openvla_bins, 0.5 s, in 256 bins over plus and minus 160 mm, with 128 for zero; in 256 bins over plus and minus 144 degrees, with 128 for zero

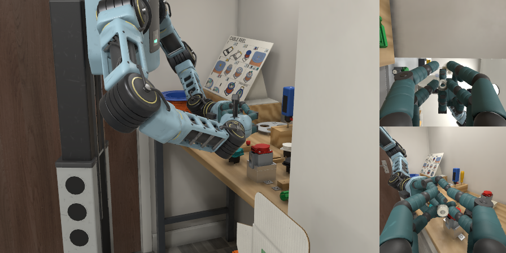R 146 -25 1338, 25 -27 93, 97 6 -25, 13, tips 19 -15 130, 19 14 130, -19 17 131, -19 -17 131. L 162 -15 1374, 59 22 -78, 0 -96 -27, 11, tips 19 14 131, 19 -14 131, -19 -14 131, -19 14 131. Base. Camera 575, -1 -96 -28

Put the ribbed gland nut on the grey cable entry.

128 128 128 128 128 128 34 128 127 129 128 130 129 128 129 129 128 126 129 128 128 128 128 128 128 27 128 128 128 128 128 128 128 129 128 128 128 128 128 128 128
